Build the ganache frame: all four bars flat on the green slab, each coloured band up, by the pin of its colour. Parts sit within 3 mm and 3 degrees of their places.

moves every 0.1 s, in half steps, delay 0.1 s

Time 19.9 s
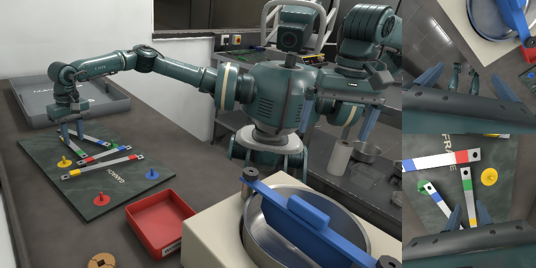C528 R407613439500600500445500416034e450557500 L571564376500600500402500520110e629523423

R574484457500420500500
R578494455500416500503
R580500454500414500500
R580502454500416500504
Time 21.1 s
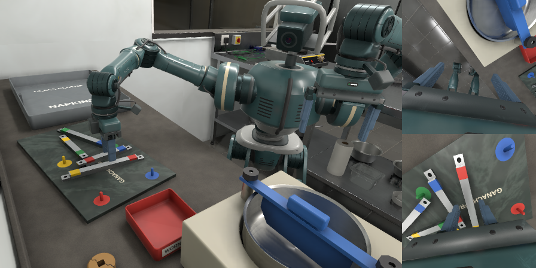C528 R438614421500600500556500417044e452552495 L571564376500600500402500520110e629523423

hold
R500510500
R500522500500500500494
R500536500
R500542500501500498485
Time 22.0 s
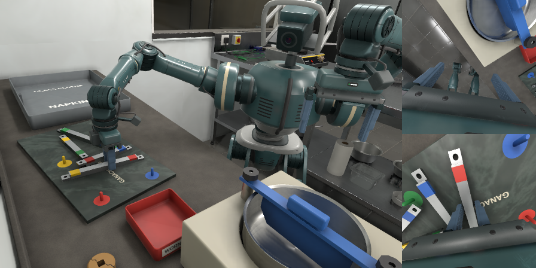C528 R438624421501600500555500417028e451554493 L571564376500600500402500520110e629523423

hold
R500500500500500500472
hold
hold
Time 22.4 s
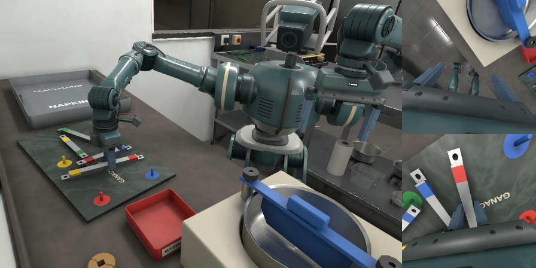C528 R438624421501600500555500417020e451554493 L572564376500600500402500520110e629523423

hold
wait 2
R500486500
R501472498500502500500e500500504
R497456494500510500500e503492499
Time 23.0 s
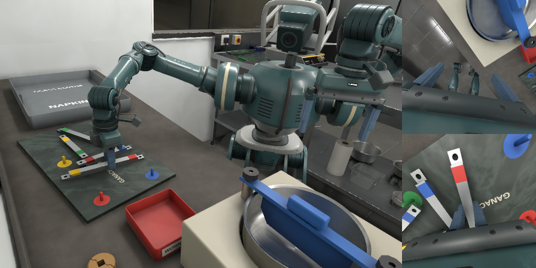C528 R438622421501600500555500417020e451554494 L571564376500600500402500520110e629523423

R493454487500524500500e508480488
R486454475499546502500
R480464465500566500500
R475478458500578500500
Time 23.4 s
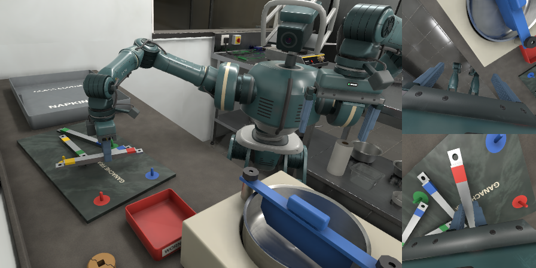C528 R437614418501600500539500408020e453551491 L572564376500600500402500520110e629523423

R474490455499584502500
R472496454499586502500
R474498455498584499500
R475502458498578499500
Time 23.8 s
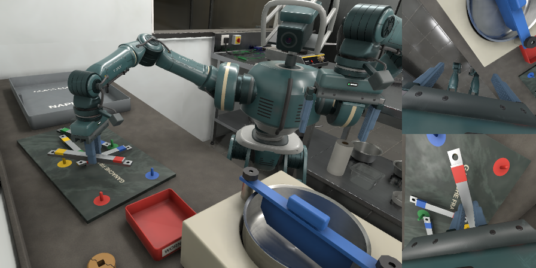C528 R431611409501600500479500402020e458546478 L571564376500600500402500520110e629523423

R478506464499568502500
R485512477499548502500
R491514486500526500500
R496510495500510500500
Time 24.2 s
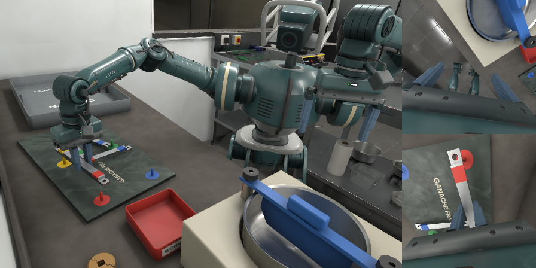C528 R426613401500600500435500424020e461548467 L572564376500600500402500520110e629523423

R499506497
R502504501
hold
R499498502
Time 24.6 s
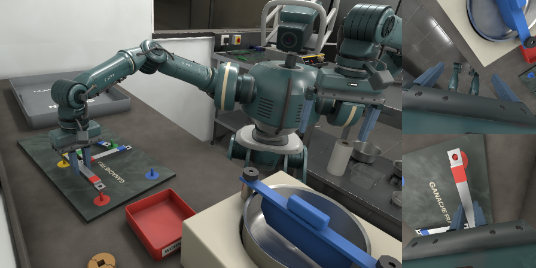C528 R426615400500600500431500427020e461549466 L572564376500600500402500520110e629523423

hold
R500498500
R500506500
R500512500
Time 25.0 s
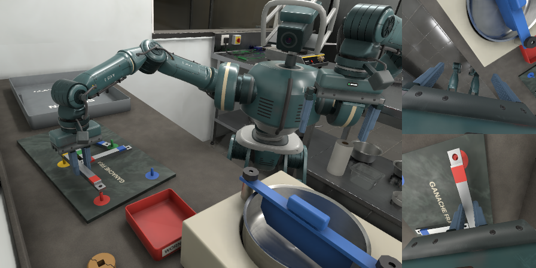C528 R426615401500600500432500427020e461549466 L571564376500600500402500520110e629523423

R499518502
R500522500
R498522499
R499520497
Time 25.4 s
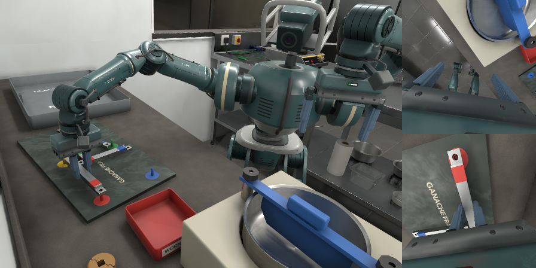C528 R426618401500600500431500427020e461550466 L571564376500600500402500520110e629523423

R499518497500500500500
R499516497
R498512499
R498510499
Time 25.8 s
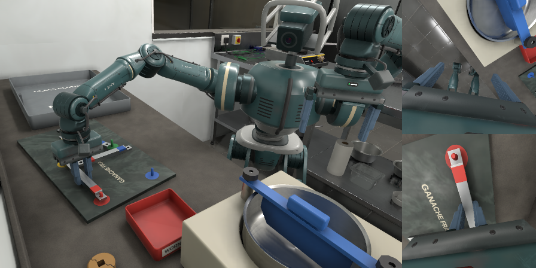C528 R426623401501600500431501427020e460552465 L572564376500600500402500520110e629523423

R498506499
hold
hold
R498500499500500500512
R500500500
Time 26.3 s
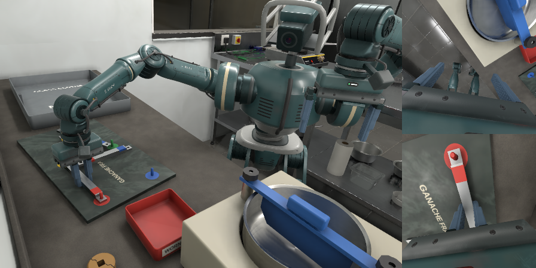C528 R426624401501600500431500427020e460552465 L572564376500600500402500520110e629523423

hold
hold
hold
hold
hold
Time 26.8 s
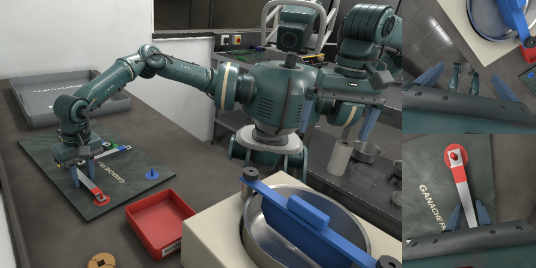C528 R426624401501600500431500427032e460552465 L572564376500600500402500520110e629523423

R500482500
R499466502500502500500
R501454507500510500500
R502454517500524500503
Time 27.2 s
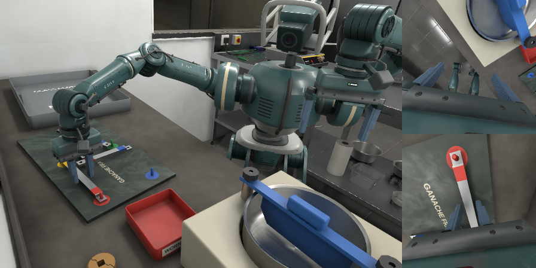C528 R426619401501600500430500428032e461551465 L572564376500600500402500520110e629523423

R506458532500544500500
R507470547500564500505
R507484556500576500500e488476562
R508494558500580500500
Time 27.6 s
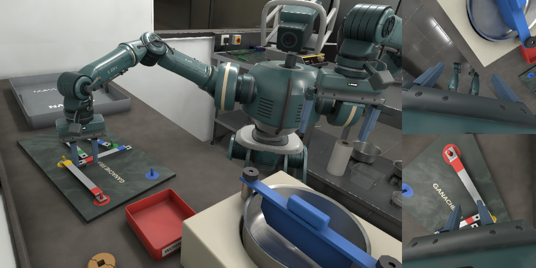C528 R427611409500600500409500458037e460544473 L572564376500600500402500520110e629523423

R510500559500582500500
R510500559501584498505
R510500559501584498500
R510500559501582498500
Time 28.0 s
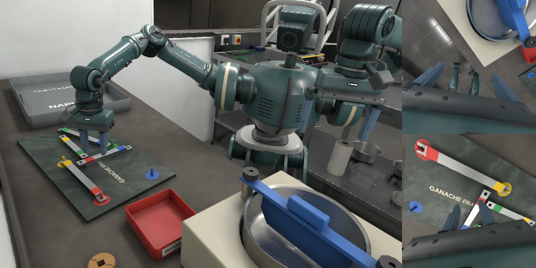C528 R429611423501600500403501526042e459539490 L572564376500600500402500520110e629523423

R508502554502576501500
R507506547502568501500
R506512532501546498500
R502514517501526498503
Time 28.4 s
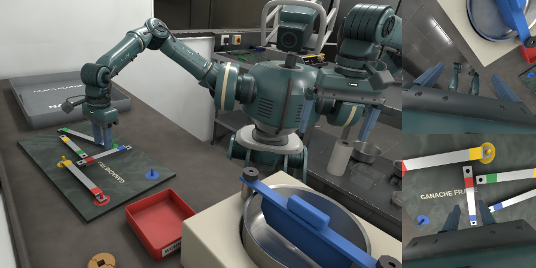C528 R431612432500600500424500565042e460536497 L572564376500600500402500520110e629523423

R501514507
R499508502
R500504500500500500500
R500502500
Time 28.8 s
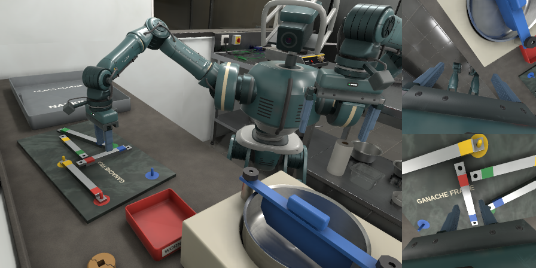C528 R431614433501600500429500570045e460536498 L572564376500600500402500520110e629523423

hold
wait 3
R500510500
R500520500500500500494
R500534500
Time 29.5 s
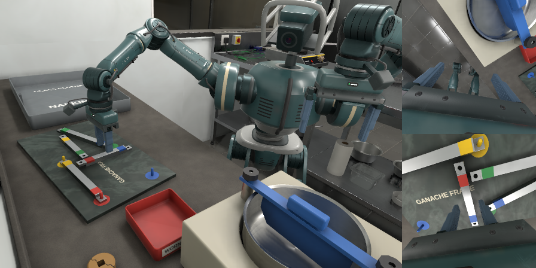C528 R431617433501600500429501571041e460537498 L572564376500600500402500520110e629523423

R501540498500500500487
R502534501
R500520500
hold
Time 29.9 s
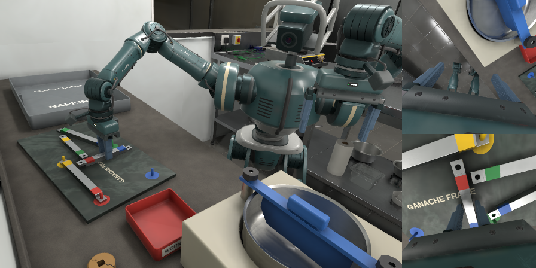C528 R432623434501600500429500571028e458539497 L572564376500600500402500520110e629523423

hold
R500500500
R500500500500500500472
hold
hold
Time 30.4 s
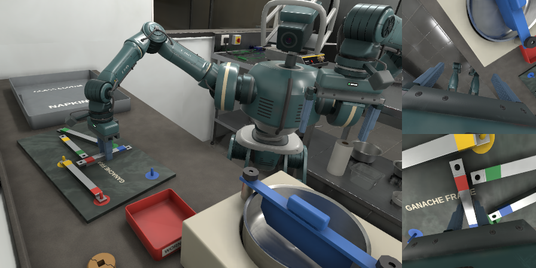C528 R431624433501600500429501571022e458539497 L572564376500600500402500520110e629523423

hold
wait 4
R500486500
R502470496
R510456485
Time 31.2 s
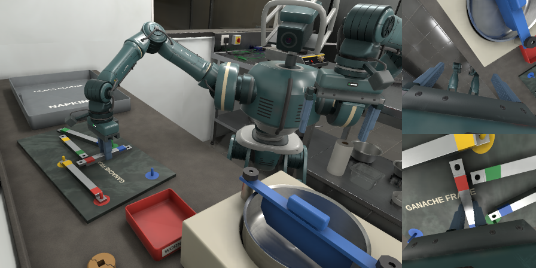C528 R431623433501600500429501571019e459539497 L571564376500600500402500520110e629523423

R522452471
R542456445500498500500
R558466422
R570480408500498500500
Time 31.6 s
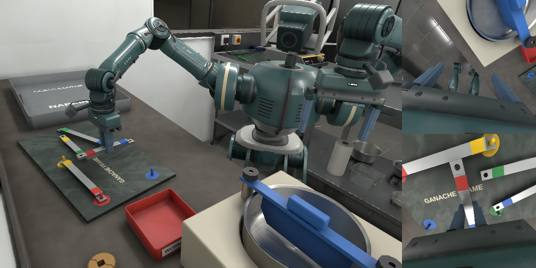C528 R438613425501600500429500570019e463533489 L571564376500600500402500520110e629523423

R573492403e519498424
R571500406498498499500e507518429
R560506419e504524439
R540510444e502522456
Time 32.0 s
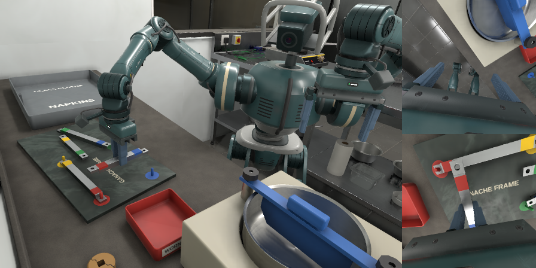C528 R453611405501600501428500569019e466535474 L572564376500600500402500520110e629523423

R522514471e499516477
R508512488e496510491
R502508496
hold
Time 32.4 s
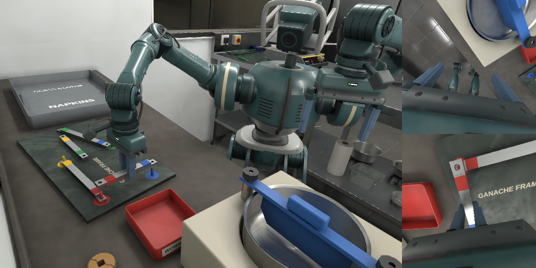C528 R457614399501600500428501569019e465538470 L571564376500600500402500520110e629522423

hold
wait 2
R500506500501498503500
R498514499
R500520500
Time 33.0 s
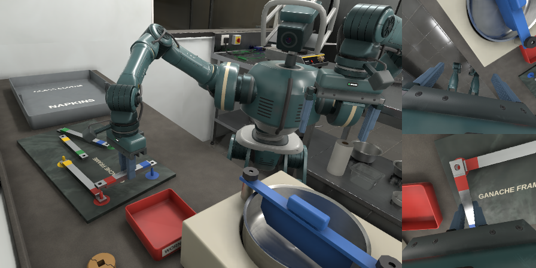C528 R457615399500600500427500569019e466538470 L572564376500600500402500520110e629523423

R500522500
R500522500
R501520498
R503518499
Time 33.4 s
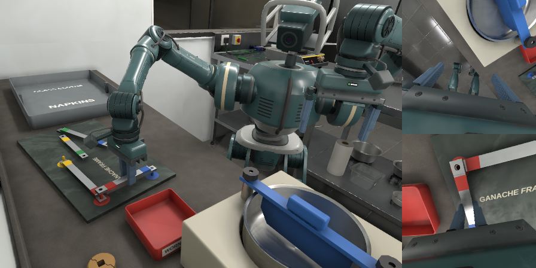C528 R457619399500600500427500569019e465539469 L572564376500600500402500520110e629523423

R503516499
R501514498
R501510498
R501506498
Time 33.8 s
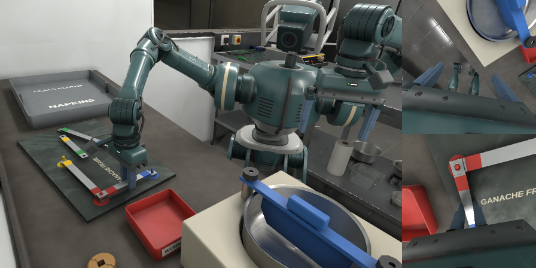C528 R457623399500600501427499569019e465540468 L571564376500600500402500520110e629523423

hold
hold
R500502500498500499512
R500500500
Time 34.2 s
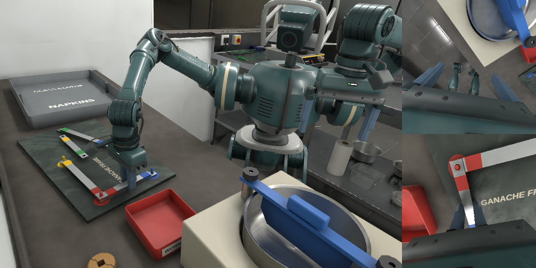C528 R457623399500600501427499569019e465541467 L572564376500600500402500520110e629523423

hold
hold
hold
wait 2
R500484500
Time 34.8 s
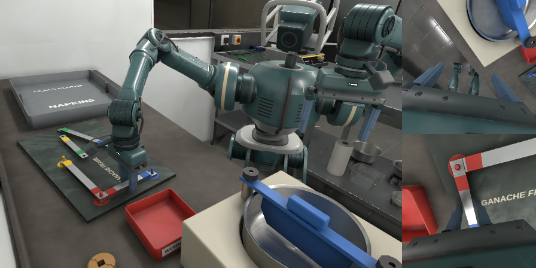C528 R457624399500600500427500569031e465541468 L572564376500600500402500520110e629523423

R499468502
R489456512500506500500
R475454527500516500503
R453462552500530500500
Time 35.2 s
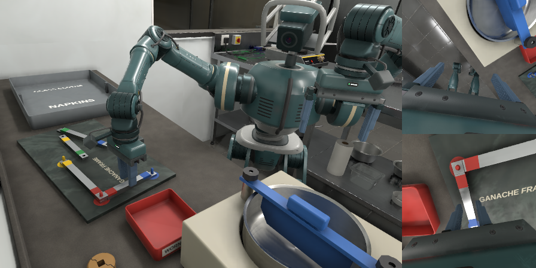C528 R455616400500600500430500571032e465538472 L572564376500600500402500520110e629523423

R435472574502542501500
R422484586500550500500
R417494590500554500503
R415500594500556500500
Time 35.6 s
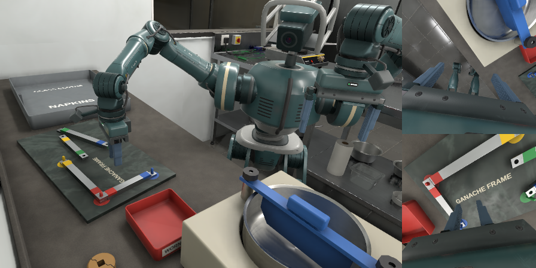C528 R443611414500600500451500587034e461537484 L572564376500600500402500520110e629523423

R415500595502556501500
R413498594502554501500
R414498593502554501505
R415500594502556501500
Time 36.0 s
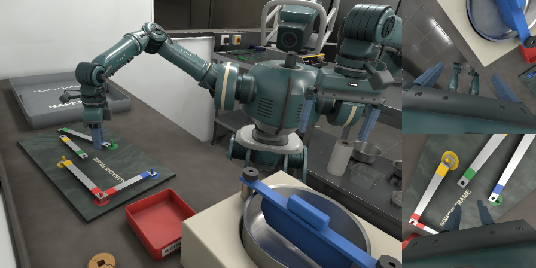C528 R425611433501600500490500599037e458540499 L572564376500600500402500520110e629523423

R415500594500554500500
R421502587500550500500
R429506576502544501500
R450510553502532501500
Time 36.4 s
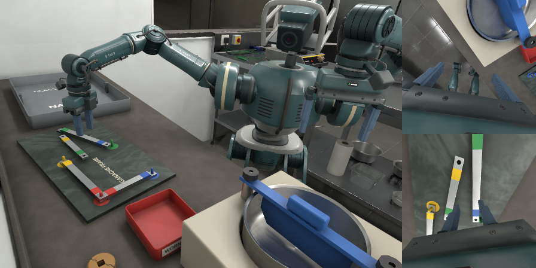C528 R406612455501600499533500594042e456543509 L571564376500600500402500520110e629523423

R474512529502518501500
R489510512
R496508503
R498506499
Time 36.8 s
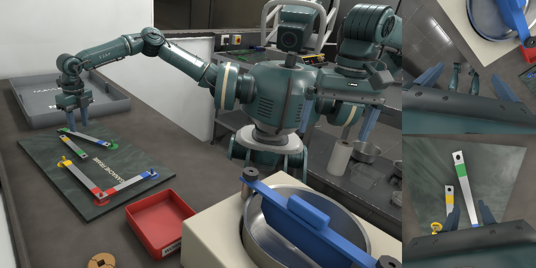C528 R401614460501600500544500590042e456545510 L572564376500600500402500520110e629523423

hold
hold
hold
R500508500
R501520498500500500496
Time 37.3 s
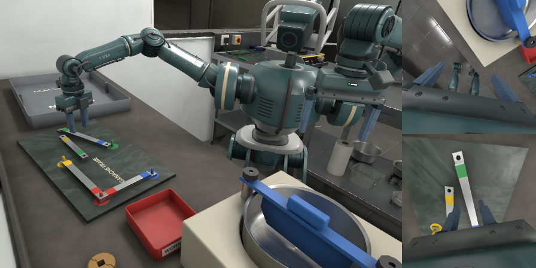C528 R401615460501600500543500590042e456545509 L572564376500600500402500520110e629523423

R501534498
R500542500500500500490
R500534500
R500522500
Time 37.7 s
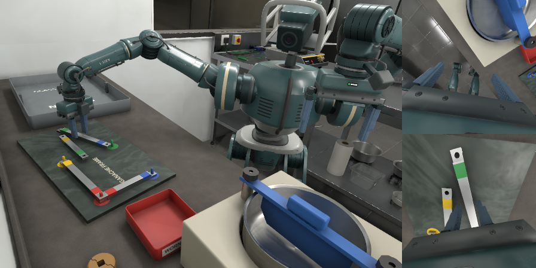C528 R401622460501600500543499590028e454548509 L571564376500600500402500520110e629523423

hold
hold
hold
R500500500499500502472
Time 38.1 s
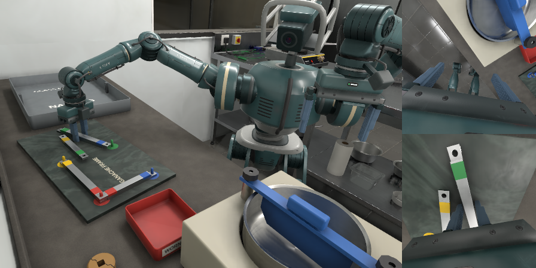C528 R401624460501600500543499590028e454549509 L572564376500600500402500520110e629523423

hold
hold
hold
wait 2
R498486499
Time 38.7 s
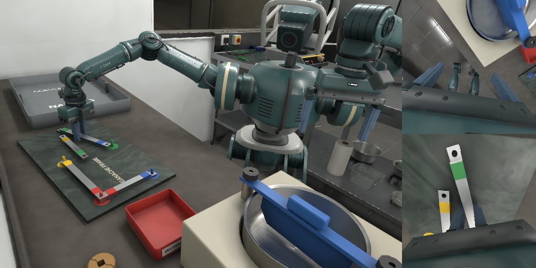C528 R401624460500600500544500590020e454548509 L572564376500600500402500520110e629523423

R501470498
R514456491500502500500
R533450483500506500500
R560454468500512500500
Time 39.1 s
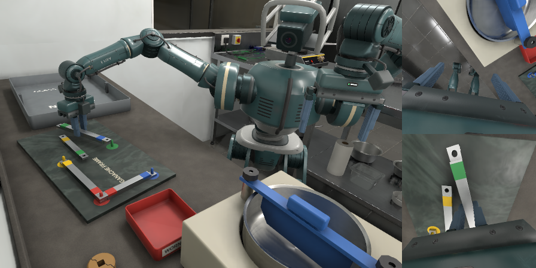C528 R403618459500600500544500590020e455546509 L571564376500600500402500520110e629523423

R582464455500516500500e525458504
R598478445500516500500
R605488442499518497500
R607496441499520497500
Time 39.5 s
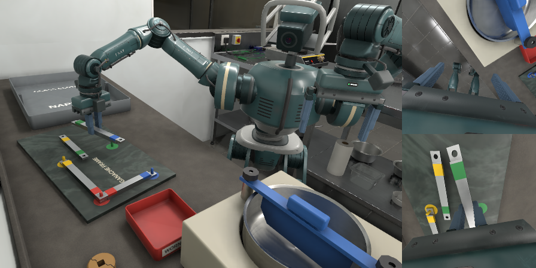C528 R421611449499600500554500584020e461536510 L571564376500600500402500520110e629523423

R607500441498518499500
R600504446500516500500
R587508453501516498500
R560512466499512497500
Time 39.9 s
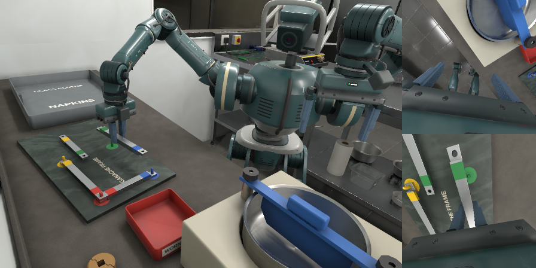C528 R443611438499600501565500576020e466528504 L572564376500600500402500520110e629523423

R532514481e496506491
R511510492498502499500e487516504
R502508496e486516506
Re492508503
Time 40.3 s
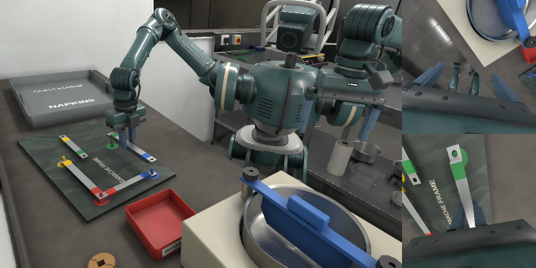C528 R449614434500600500569500573020e466528500 L571564376500600500402500520110e629523423

hold
hold
R500506500
R500514500
R502520501
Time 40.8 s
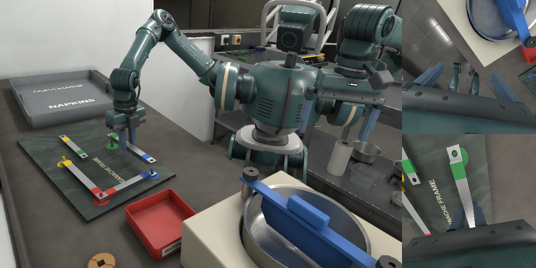C528 R449615434500600500569500573020e465529500 L572564376500600500402500520110e629523423

R502522501
R502522501
R502520501
R502518501
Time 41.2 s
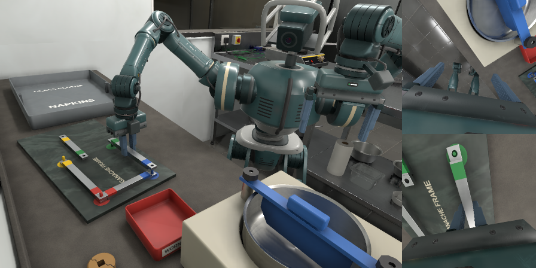C528 R450620434500600500569500573020e464531499 L571564376500600500402500520110e629523423

R502516501
R500514500
R500510500
hold
